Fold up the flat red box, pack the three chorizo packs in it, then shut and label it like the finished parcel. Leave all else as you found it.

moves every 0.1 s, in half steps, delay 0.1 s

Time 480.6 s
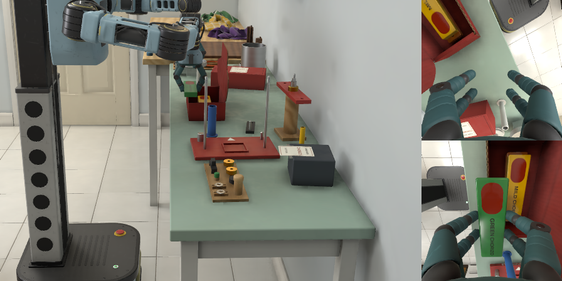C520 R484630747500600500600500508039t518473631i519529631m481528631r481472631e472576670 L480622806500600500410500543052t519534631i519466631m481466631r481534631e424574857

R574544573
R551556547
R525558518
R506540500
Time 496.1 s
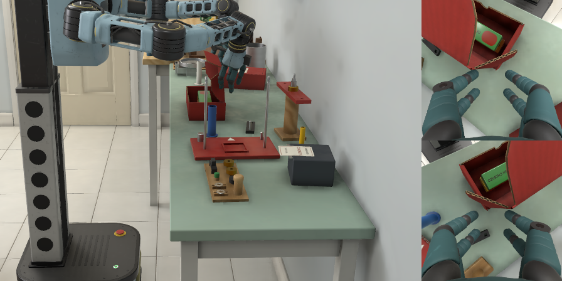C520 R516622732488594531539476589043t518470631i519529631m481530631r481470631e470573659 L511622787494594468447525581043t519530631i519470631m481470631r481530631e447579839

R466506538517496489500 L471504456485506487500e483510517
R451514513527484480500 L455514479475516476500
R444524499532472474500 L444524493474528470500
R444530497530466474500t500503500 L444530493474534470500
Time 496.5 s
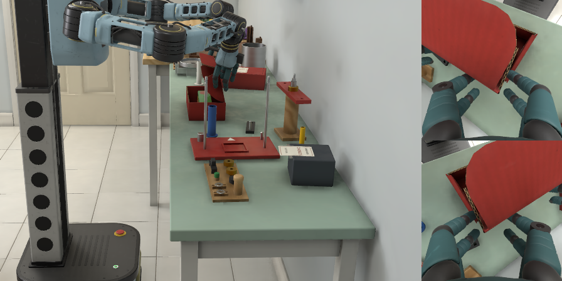C520 R511623738493592537534467588045t518468631i519530631m481530631r481470631e469575656 L508623780499592462452533581045t519532631i519470631m481470631r481530631e443580842

R454536499524464475500 L454536493480536473500t500498500
R464540502519464479500 L464540492485536477500
R478530503511474487500t500503500 L476528495491526483500t500497500
R488514501
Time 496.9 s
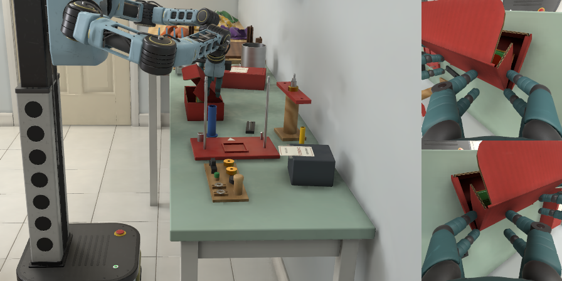C520 R503629738497586551509450586045t518469631i519530631m481530631r481470631e463582646 L499629779505586449477550583046t519531631i519469631m481470631r481530631e433585849

R496504500502496498500 L496504498t500497499i500502499
Ri500499499 Lt500497499
Rt501503499 Li500503499
L498500498
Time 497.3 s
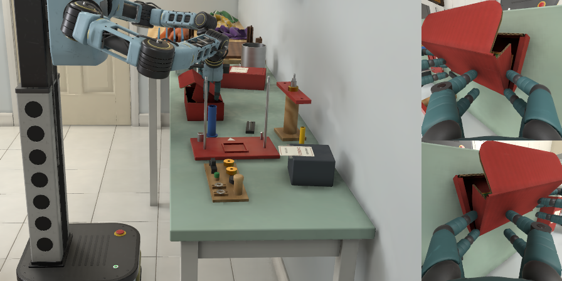C520 R502631738496585553502447585045t518470631i519531631m481530631r481470631e462583645 L498630778506585447484553583046t519531631i519468631m481470631r481530631e431586850

L498502500494502500500
L499512510464510492500t500497500i500504500
R496492500 L503520522435518484500
R496458492504500504500t499502500i500499500 L505516520
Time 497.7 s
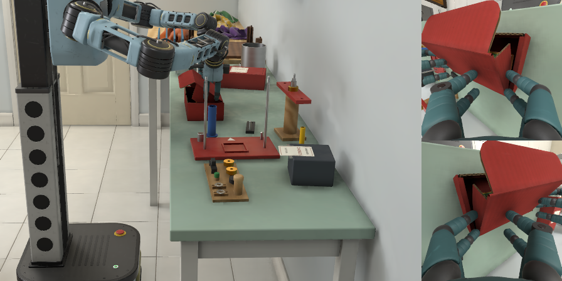C520 R502631738496585553502447585044t519470631i519530631m481530631r481470631e462583645 L498631779505578438489562577044t519529631i519469631m481470631r481531631e427588852

R489422485502500502500 L503508512476504493500i500505500
R448412495477500485500t499503500e510440495 L502504500498498498500t500501500r500503501
R399426510444500463500 Lr500505501
R358456531417502441500t500499501 Lt500503501i500506500
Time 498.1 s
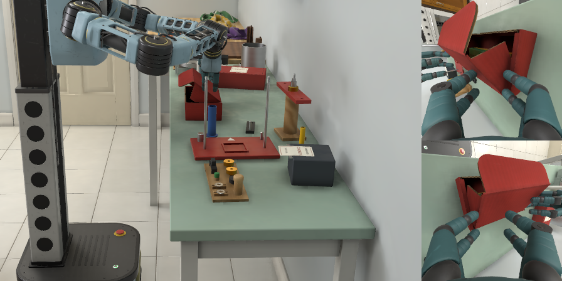C520 R496619737500588547499453588041t518472631i519530631m481530631r481470631e463575644 L499632781506567426494575566042t519527630i519468631m481470631r481527630e425590852

R349486545410504426500 Li500506499r500506501
R378528565437508416500t500498500 Lt499503501i500506499
R417562577471508416500 Lt499504501r500506501
R466572560496502442500 Lt499505501i500506499r500507501
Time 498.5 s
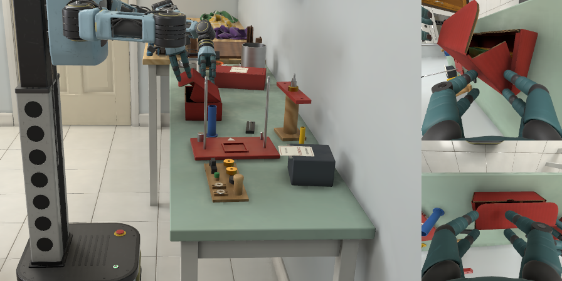C520 R474620745542591504491500600043t518470631i519530631m481530631r481470631e473565674 L499632781507566426495575566042t519527631i519469631m481470631r481527631e425590852

R506566530504500472500
R538558506504500494500 Lt500506501r500508501
R546552499e501510486 L500506498504500500500i500505499
R532540500e501508490 L500506496512500503500t500506501r500508501e512492497
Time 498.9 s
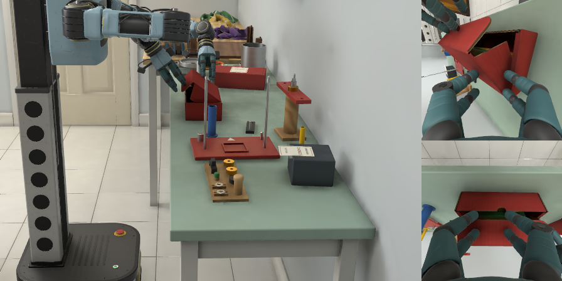C520 R475631751558582504492500600043t518470631i519530631m481529631r481470631e473569680 L499632781507567426495574567039t518528631i519472631m481470631r481528631e425590852

R514528499 L500508494522500503500t500507500r500508501
R500522498 L501510490530502504500i500502500r500509501
R498522498 L501510490534500502500t500507500i500501500
R498516498 L501510490532500502500i500500501
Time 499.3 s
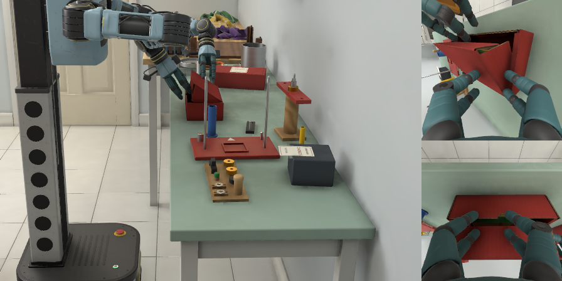C520 R477636751557582504492500600043t518470631i519530631m481530631r481470631e473570680 L499632780506574433494567574039t518528631i519473630m481470631r481528631e428588852

R498508500 L500512494530500502500t500507501i500499501r500509501
R496502500m500501499 L500512494528500504500t500508501i500499501r500510501
R496500500 L500512494528500502500i500499501
R496500498 L500514494528500502500
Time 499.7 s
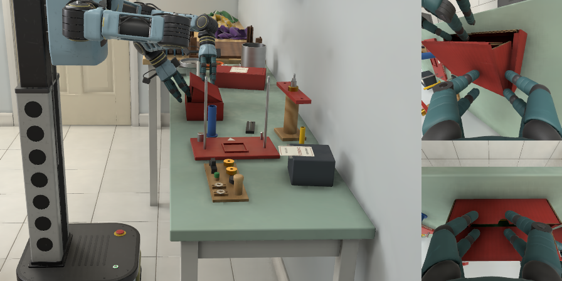C520 R476638751557582505492500600043t518470631i519530631m481530631r481470631e473571681 L499633779504586448493552585041t518529631i519472631m481470631r481529631e433586849

R496500498 L500514496526500502500i500499500
Rm500500501 Lt500507501r500509501
R500500500 L498512498510498501500
L498512500
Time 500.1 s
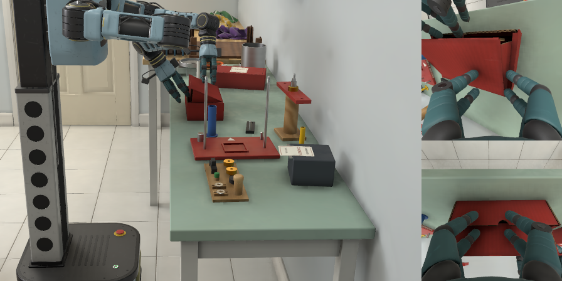C520 R476638751557582505492500600043t518470631i519530631m481531631r481470631e473572681 L499633778503591459493541591044t518531631i519470631m481470631r481530631e436585847

Li500500501
Rr500499500 L498512500502500500500
R498494500500500502500 Lt501505501
R484462497499500512500
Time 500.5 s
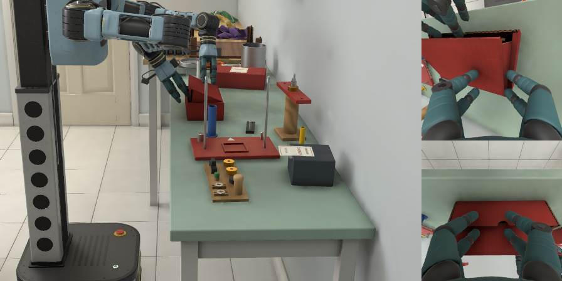C520 R476638751557582505492500600043t518470631i519530631m481530631r481470631e473572681 L499633778503592460493540591045t518531631i519470631m481470631r481531631e437585847

R474428496499500524500 Lr500507501
R506406498495500542500
R552404503495500554500r500501500
R606430508497500550500
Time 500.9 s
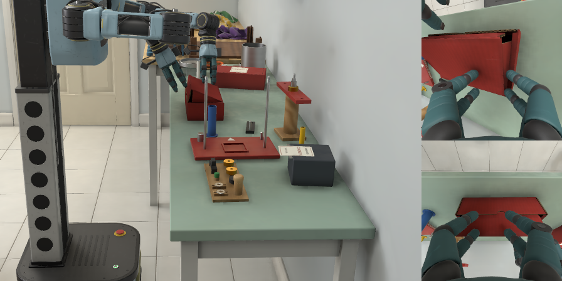C520 R475627751543590503492501600043t518470631i519530631m481530631r481469631e473568678 L499633778504592460493540591045t519531631i519470631m481470631r481531631e437585847

R630468510500500538500 Lt500504501
R594518506500500532500 Lr500506501
R536554500500500528500
R492570498
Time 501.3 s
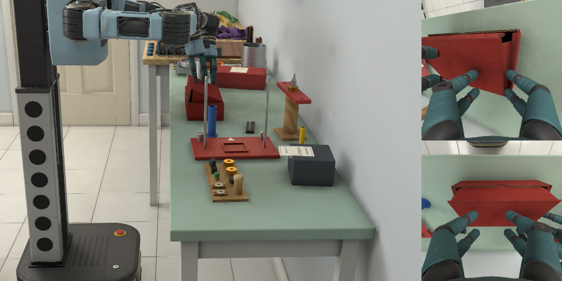C520 R492623752518598501492500600043t518470631i519530631m481530631r481470631e473567675 L499633778503592460493540591045t519531631i519470631m481470631r481531631e437585847

R478570497500500504500e498528500 L498506502t500504501
R480566499 L500470506
R486552499 L497434518r500506501
R492496506 L464418558514498501500t500501500r500502500
